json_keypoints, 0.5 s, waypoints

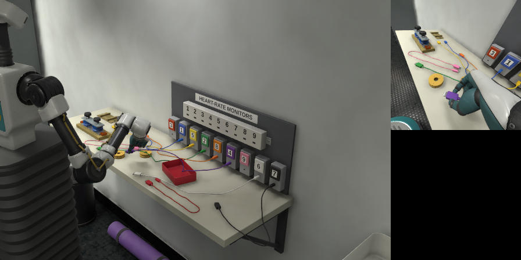R 424 -212 937, -13 40 -91, 95 31 -1, 7, tips 15 31 124, 16 60 125, 7 45 63, -11 43 56, -22 42 51. Base. Camera -950 -1375 1829, 79 47 -41, 51 -86 1
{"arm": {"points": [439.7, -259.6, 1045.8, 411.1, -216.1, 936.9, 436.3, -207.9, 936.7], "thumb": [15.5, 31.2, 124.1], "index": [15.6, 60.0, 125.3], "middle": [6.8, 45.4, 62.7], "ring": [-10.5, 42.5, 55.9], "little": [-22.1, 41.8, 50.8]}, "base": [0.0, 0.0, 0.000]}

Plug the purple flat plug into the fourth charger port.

{"arm": {"points": [455.5, -303.2, 1118.9, 439.5, -268.8, 1004.6, 459.5, -269.4, 1003.4], "thumb": [17.8, 51.9, 117.0], "index": [19.7, 39.6, 117.1], "middle": [6.8, 45.5, 62.7], "ring": [-9.8, 42.1, 56.3], "little": [-21.7, 41.8, 50.8]}, "base": [0.1, 0.2, 0.000]}
